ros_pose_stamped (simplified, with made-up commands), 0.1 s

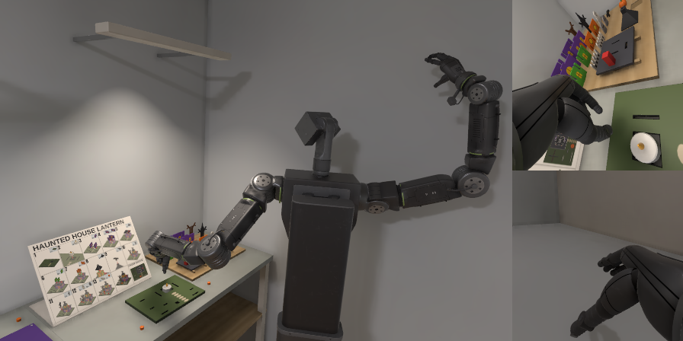R 125 -361 960, 96 28 -6, -8 45 89, 81, tips 13 -10 103, 18 89 104, 3 90 105, -11 90 102, -24 88 86. L 88 616 85, 2 2 -100, -99 -15 -2, 11, tips 13 -23 105, 13 -56 105, 5 -36 62, -8 -33 55, -18 -33 50. Base. Camera -1123 108 818, 97 11 -21, 12 -99 6
right_pose: {position: {x: 0.1254, y: -0.3610, z: 0.9598}, orientation: {x: 0.288, y: 0.668, z: 0.439, w: 0.527}}
right_gripper: {position: 0.0806}
right_thumb: {thumb_x: 0.0126, thumb_y: -0.0104, thumb_z: 0.1033}
right_index: {index_x: 0.0177, index_y: 0.0891, index_z: 0.1042}
right_middle: {middle_x: 0.0033, middle_y: 0.0897, middle_z: 0.1052}
right_ring: {ring_x: -0.0105, ring_y: 0.0900, ring_z: 0.1021}
right_little: {little_x: -0.0237, little_y: 0.0879, little_z: 0.0857}
left_pose: {position: {x: 0.0881, y: 0.6164, z: 0.0851}, orientation: {x: -0.760, y: 0.650, z: -0.002, w: 0.013}}
left_gripper: {position: 0.0110}
left_thumb: {thumb_x: 0.0128, thumb_y: -0.0226, thumb_z: 0.1045}
left_index: {index_x: 0.0126, index_y: -0.0558, index_z: 0.1055}
left_middle: {middle_x: 0.0054, middle_y: -0.0365, middle_z: 0.0624}
left_ring: {ring_x: -0.0081, ring_y: -0.0333, ring_z: 0.0551}
left_little: {little_x: -0.0182, little_y: -0.0330, little_z: 0.0498}
base: {forward: 0.0000, left: 0.0000, turn_left: 0.000}

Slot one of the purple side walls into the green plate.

right_pose: {position: {x: 0.1263, y: -0.3604, z: 0.9599}, orientation: {x: 0.289, y: 0.668, z: 0.439, w: 0.527}}
right_index: {index_x: 0.0178, index_y: 0.0890, index_z: 0.1043}
right_middle: {middle_x: 0.0033, middle_y: 0.0896, middle_z: 0.1053}
right_ring: {ring_x: -0.0106, ring_y: 0.0899, ring_z: 0.1022}
right_little: {little_x: -0.0237, little_y: 0.0878, little_z: 0.0858}
left_pose: {position: {x: 0.1471, y: 0.6420, z: 0.1061}, orientation: {x: -0.811, y: 0.585, z: 0.002, w: 0.023}}
left_gripper: {position: 0.0068}
left_thumb: {thumb_x: 0.0128, thumb_y: -0.0246, thumb_z: 0.1045}
left_index: {index_x: 0.0126, index_y: -0.0528, index_z: 0.1055}
left_middle: {middle_x: 0.0044, middle_y: -0.0365, middle_z: 0.0624}
left_ring: {ring_x: -0.0081, ring_y: -0.0343, ring_z: 0.0551}
left_little: {little_x: -0.0172, little_y: -0.0330, little_z: 0.0498}
base: {forward: -0.0001, left: 0.0003, turn_left: 0.000}
